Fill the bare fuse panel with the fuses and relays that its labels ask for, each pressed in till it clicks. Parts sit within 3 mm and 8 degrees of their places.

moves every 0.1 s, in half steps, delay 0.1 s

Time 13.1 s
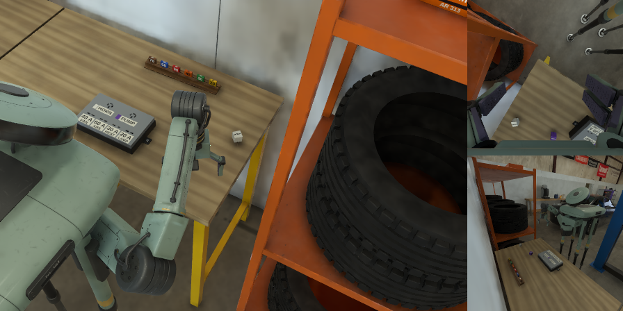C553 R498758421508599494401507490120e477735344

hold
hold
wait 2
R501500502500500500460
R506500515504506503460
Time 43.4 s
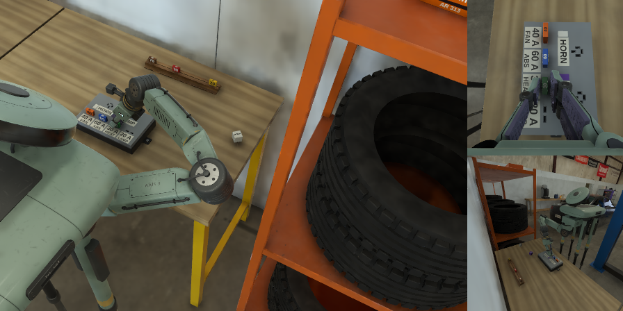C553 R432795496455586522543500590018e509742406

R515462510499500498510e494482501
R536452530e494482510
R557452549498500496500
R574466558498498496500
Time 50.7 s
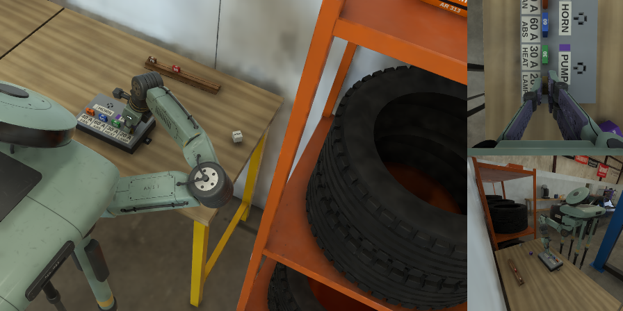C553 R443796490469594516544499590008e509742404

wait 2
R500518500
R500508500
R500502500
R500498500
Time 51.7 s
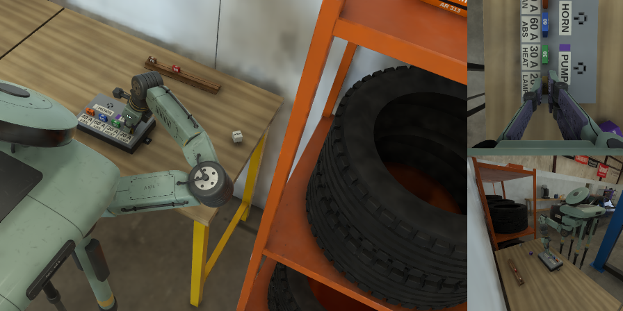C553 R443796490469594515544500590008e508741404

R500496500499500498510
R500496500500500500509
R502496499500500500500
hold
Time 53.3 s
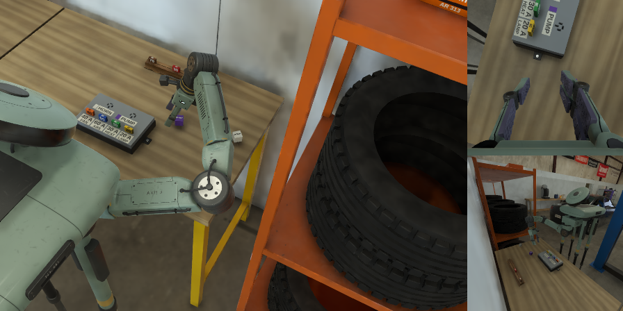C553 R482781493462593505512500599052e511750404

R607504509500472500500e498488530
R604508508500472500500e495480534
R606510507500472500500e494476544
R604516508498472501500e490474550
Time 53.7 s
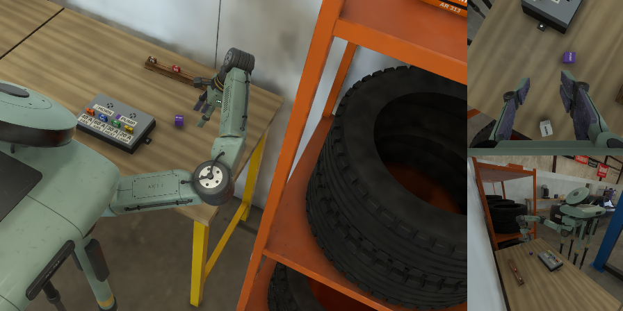C553 R506782495460592497491499600052e510747411

R599522509499474498500e491484557
R590532507499476498500e493502556
R576540507499480498500e494508553
R551544507499486498500e494504540
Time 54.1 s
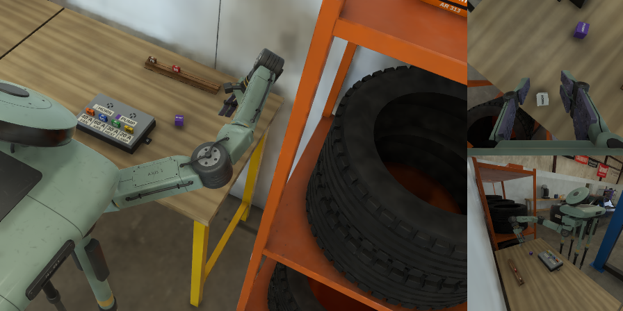C553 R525788496460591489474500596052e509747424

R531544504501490497500e498508522
R516536501501494497500e502512508
R505526502e503510501
R501512502
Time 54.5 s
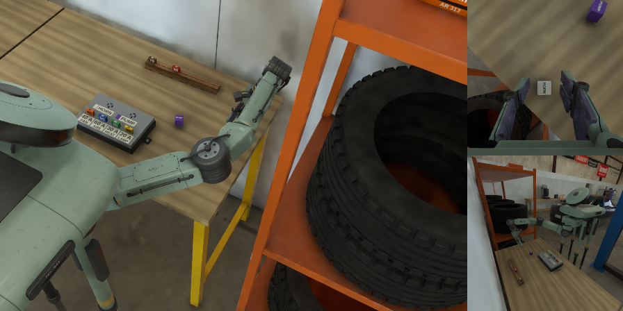C553 R530796497461591487469500595052e509749427

hold
R500500500
hold
R500502500
R506508499500502500500
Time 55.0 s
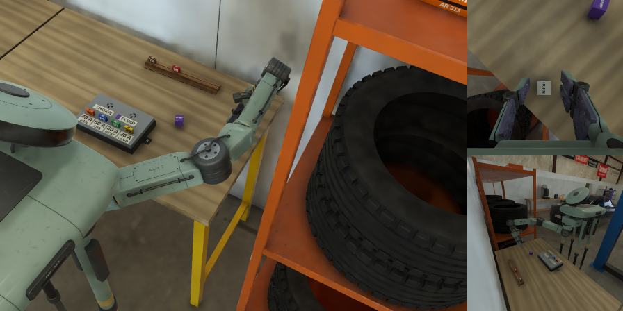C553 R530796497461591488469500595052e509749426

R511516499500504500500
R509526500500504500500
R504532500500504500500
R502528499
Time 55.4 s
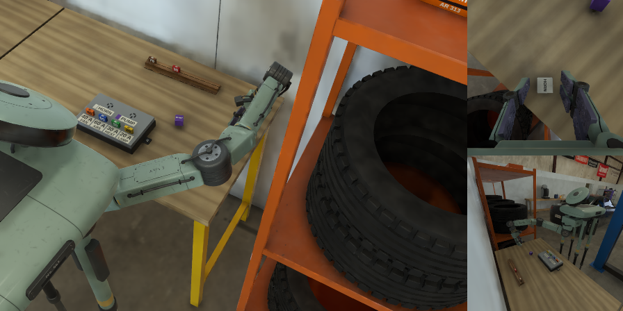C553 R531802497461591489472500596052e509752426

R500518500
hold
R500502500
hold
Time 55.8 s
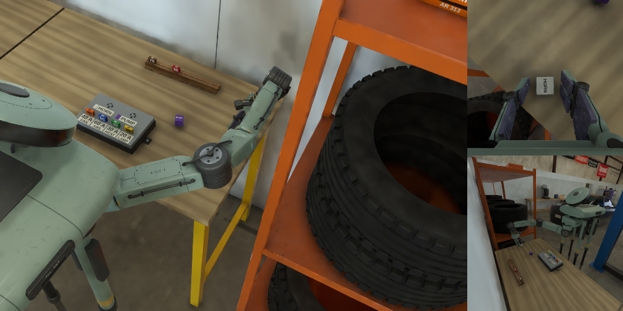C553 R531804497461591489472500596052e510753426

hold
R500500500500496500486
R500500500500492500460
R501500502500494500460
R501500502500498500460
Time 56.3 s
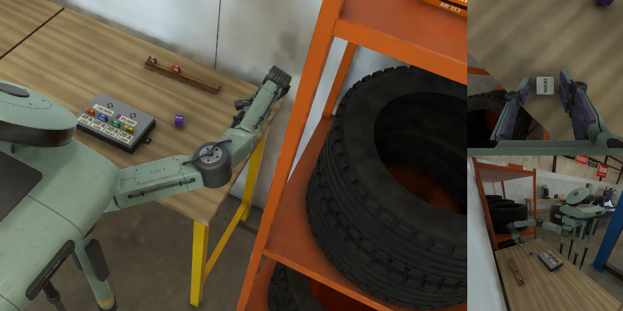C553 R531804497461591487468500595041e510753427

R500500500500500500460
hold
hold
hold
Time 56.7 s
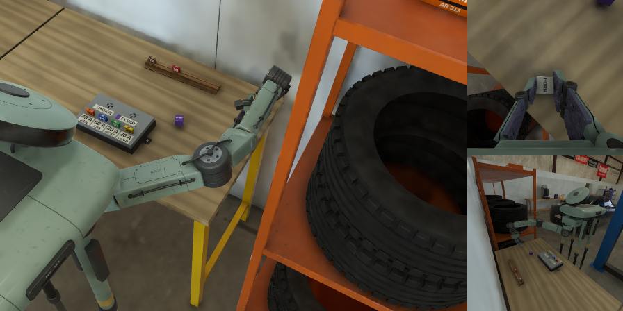C553 R531804497461591487468500595027e510753427

hold
R500498500
R500484500
R498466501
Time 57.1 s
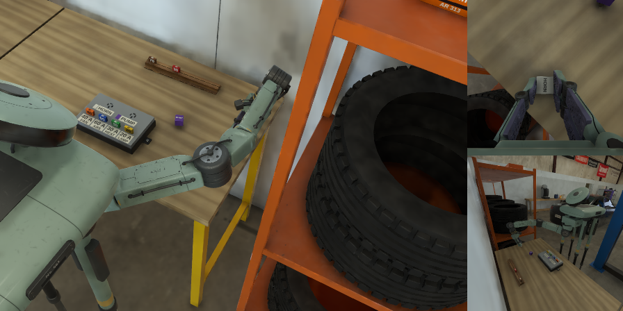C553 R531803497461591487468500595027e509753427

R486442503500504500500e494466501
R469424505500506500500e491452496
R442428510500510500500
R420440515498516501500
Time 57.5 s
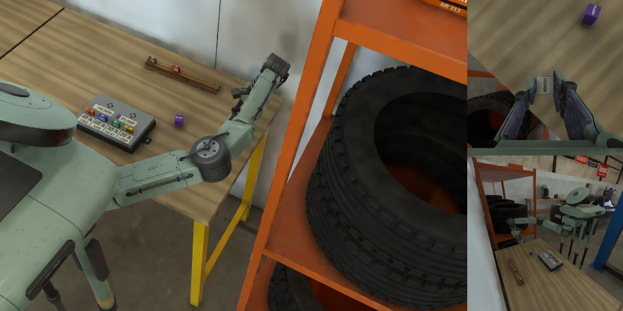C553 R524788498461592489473500596027e508744425

R406456518498520501500
R398468520501522502500e495468469
R398478520501522502500e494472472
R397484518499524503500e500490482
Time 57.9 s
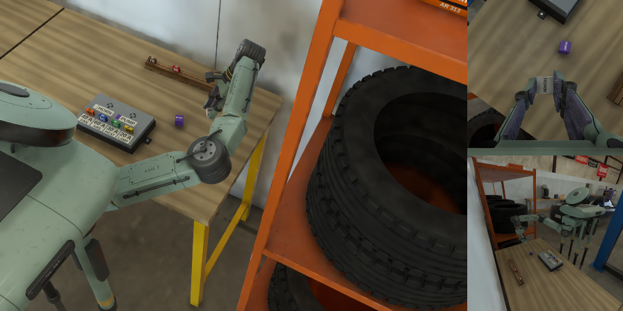C553 R503781503461592495488500599027e507738418

R393490520499524503500e503504485
R394494522501524502500e507516492
R394496522501524502500e506516499
R393500520501524502500e506520508
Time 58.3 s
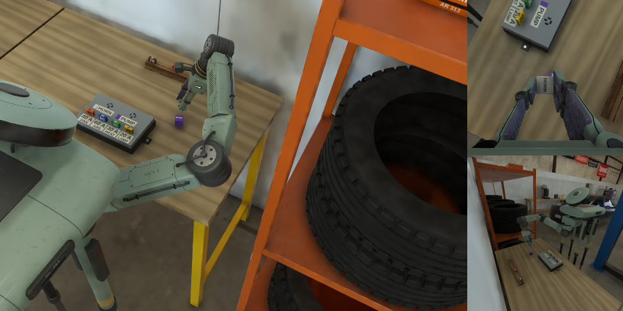C553 R479779507460592502506500600027e507739417

R394502522501524502500e504518516
R394504522501524502500e497500520
R396504521501522502500e495498525
R393506520501522502500e495504534
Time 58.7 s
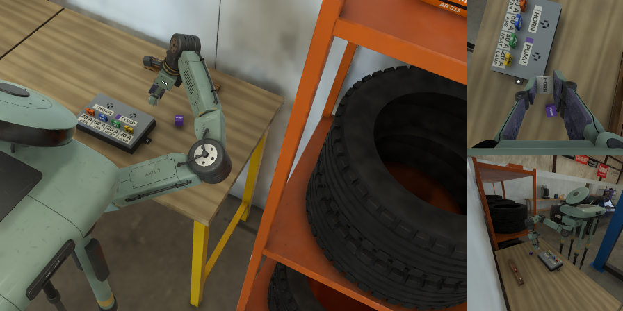C553 R456780512461592509524500597027e507740421

R393510520501522502500e491496539
R396514521501520502500e485480540
R407520520501518502500
R420524515500516500500
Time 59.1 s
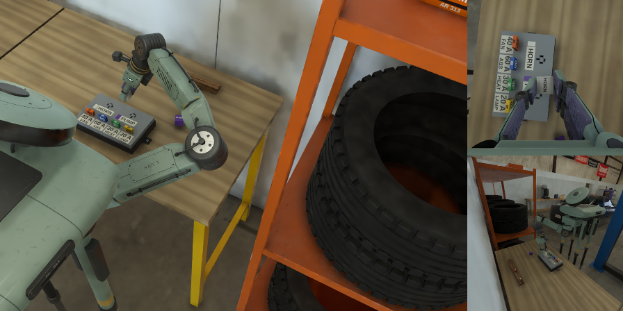C553 R434783516463591515538500592027e504737430

R439530512500512500500
R457532509503506501500
R478530505
R494522501500502500500
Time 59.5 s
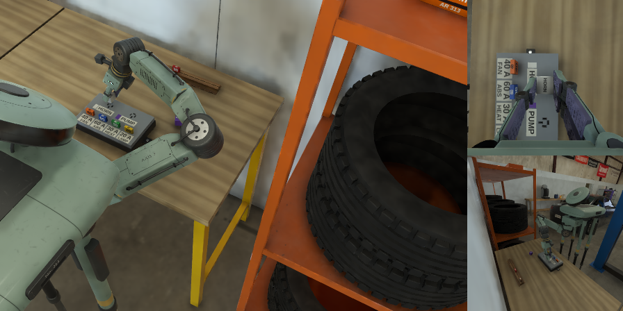C553 R423790518464591518544500590027e502736436

R500510500
R500504500500500500500
hold
hold
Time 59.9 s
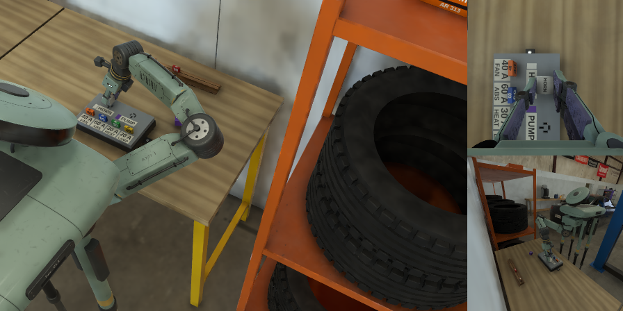C553 R423791518464591518544500590027e502736436

R501504502
R501508502e498498501
R501512502e498498501
R500514500
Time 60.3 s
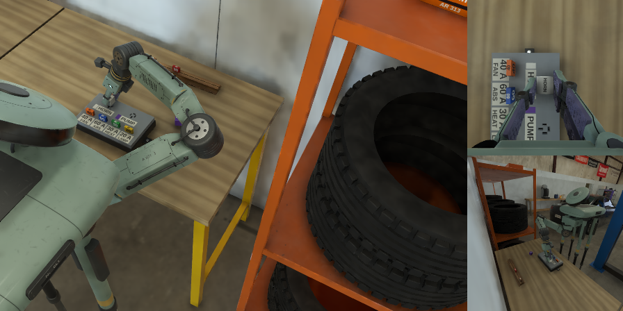C553 R423793518464591518544500590027e502736436

R500518500
R500522500
R500530500
R500538500
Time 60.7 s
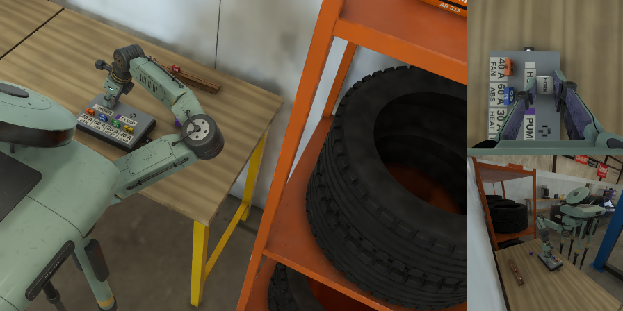C553 R423794518463591519544500590027e502737436

R500544500
R499548503
R500504504500500500500
hold
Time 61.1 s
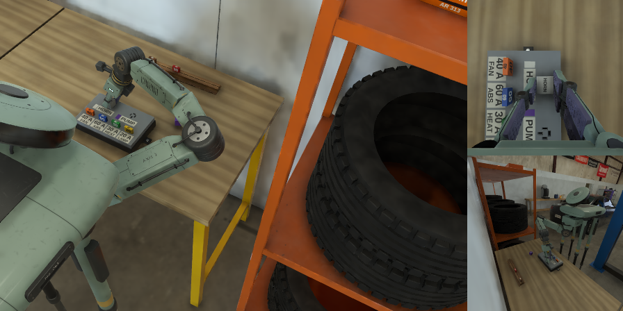C553 R423795518462591519544499590027e503738436

hold
hold
hold
R501502502
hold
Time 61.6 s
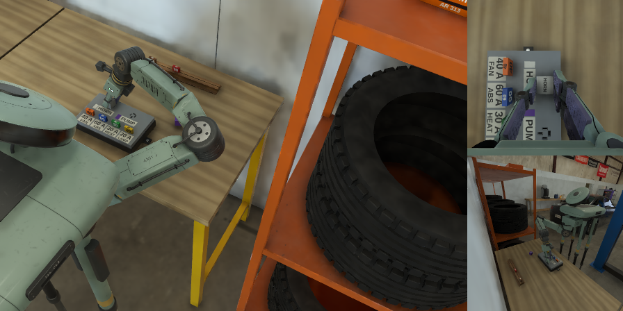C553 R423795518463591519544499590027e503738436

hold
R500506500499500498500
R500508500498500496500
R500504500
R500500500
R500498500
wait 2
R500498500499500498510
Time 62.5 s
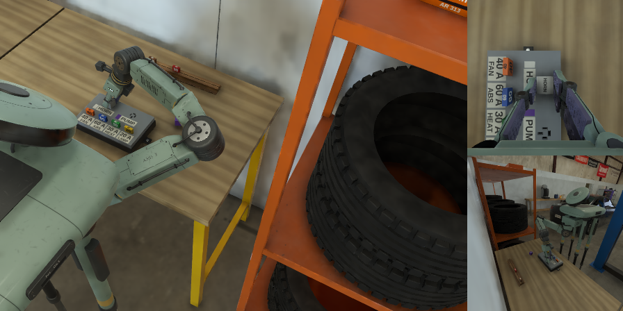C553 R423795518463591519544499590027e503738436

R500498500499500498509
hold
hold
R500498500497500499505
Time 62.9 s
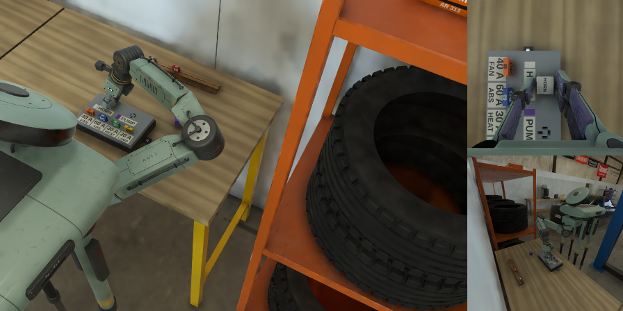C553 R423795518464591519544499590036e502738436

R500486500
R504470500500498500515
R526454498501494502500e505494479
R549446494502492504500
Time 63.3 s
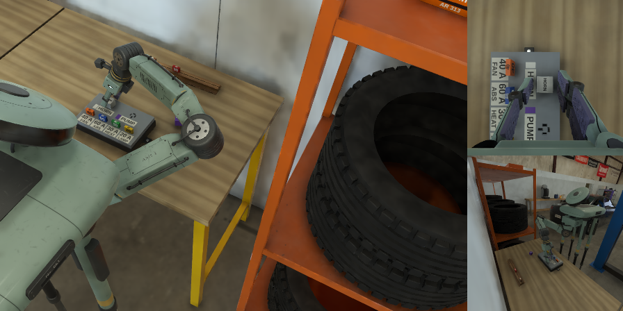C553 R424790518463591517543500590048e502736435

R575456492504488507500
R592470490503482510500
R601484490503480510500e525548462
R603494489503478510500e519542467
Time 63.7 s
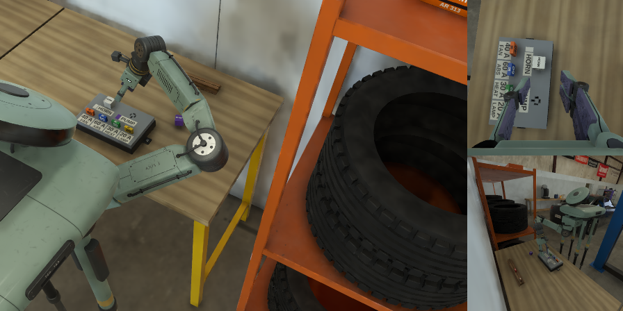C553 R442782516456589515533500594052e508744425

R603500489503478510500e516546475
R601506490500478509500
R598514489500480509500
R594524489500482509500
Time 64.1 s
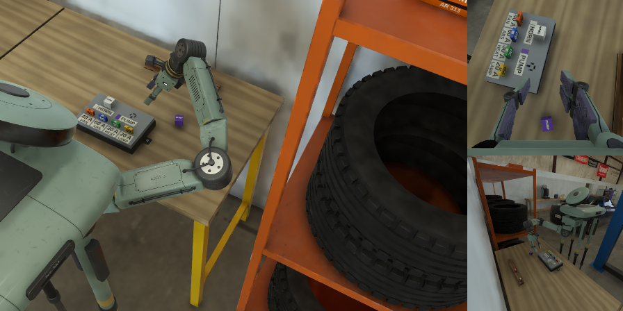C553 R464782513447585509517500599051e511755421

R579536492501482506500
R564546493500484504500e503530505
R539548497500488504500e501522506
R521544498499492503500e501522506
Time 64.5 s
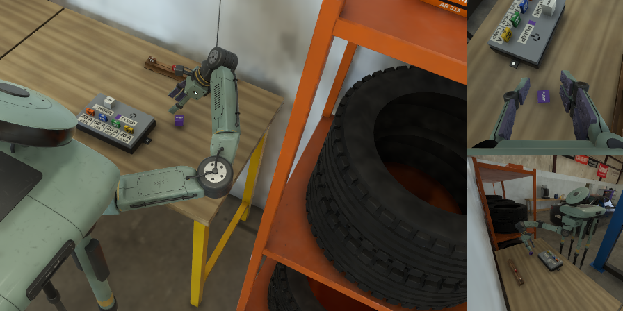C553 R481790511442581503505500600052e512762422

R509532500
R503522501
R500512500
hold
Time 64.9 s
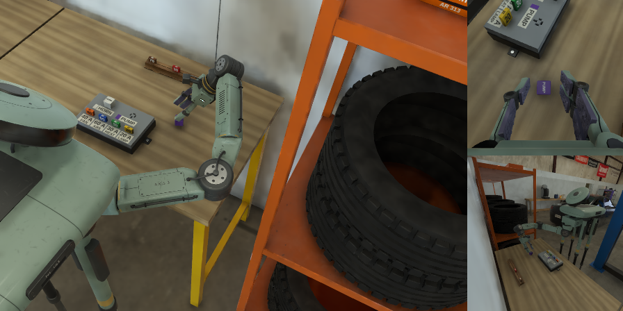C553 R482796511441581501502500600051e512765422

hold
hold
R499508498500502500500
R498518496500504500500
R499526498
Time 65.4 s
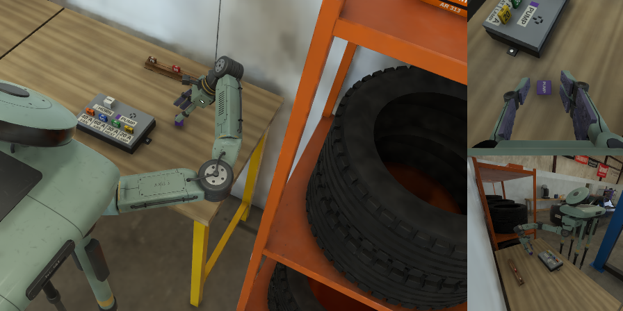C553 R482797511441581502503500600052e512766421

R500530500500502500500
R500526500
R500516500
hold
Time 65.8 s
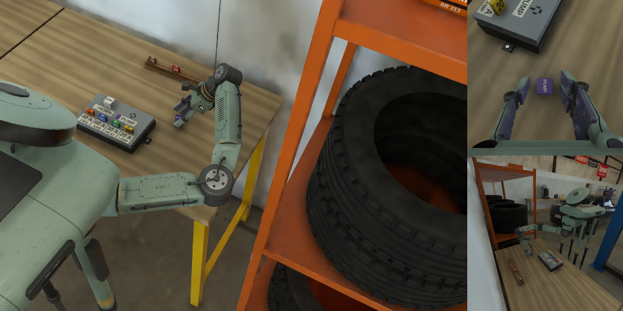C553 R482803511441581503505500600052e512770421

hold
hold
R500500500500500500460
R500500500500500500460
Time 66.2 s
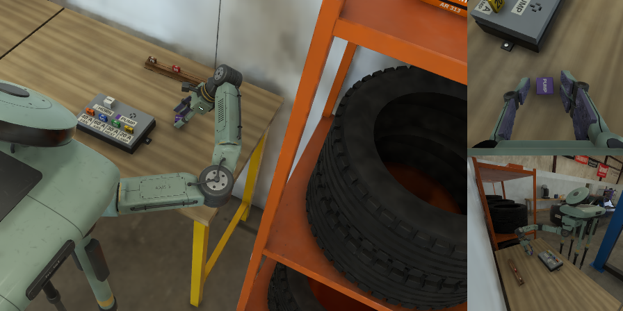C553 R482803511441581503505500600050e512770420

R500500500500500500460
R500500500500500500460
R500500500500500500463
hold
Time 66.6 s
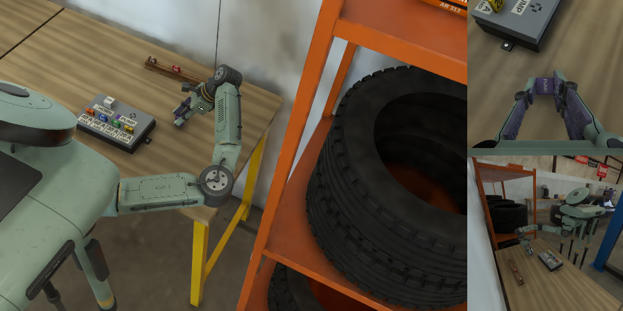C553 R482803511441581503505500600028e512770420

hold
hold
hold
hold
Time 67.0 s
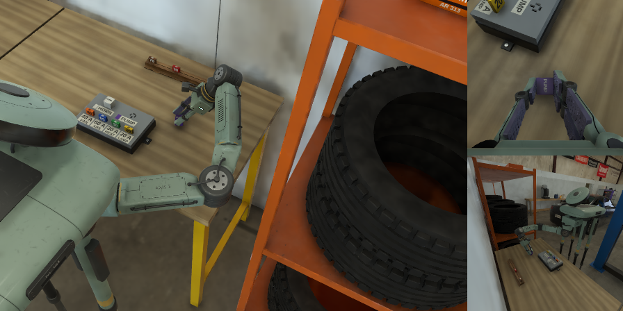C553 R482803511441581503505500600027e512770420

R500492500
R500480500
R497460499500502500500e500474500
R493434499500504500500e498460496
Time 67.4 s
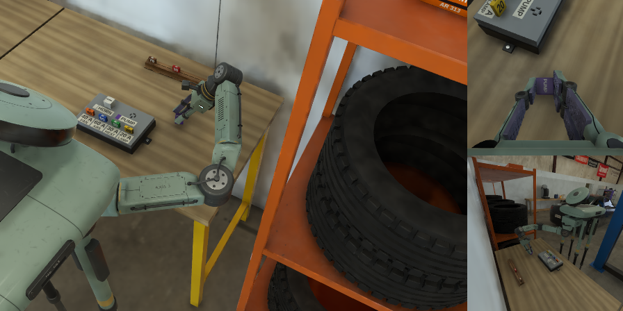C553 R482799511441581503505500600027e512767421

R480420497500508500500e498458492
R460418496500516500500e498458483
R436428495501524502500e499462473
R416454495501526502500e499472469
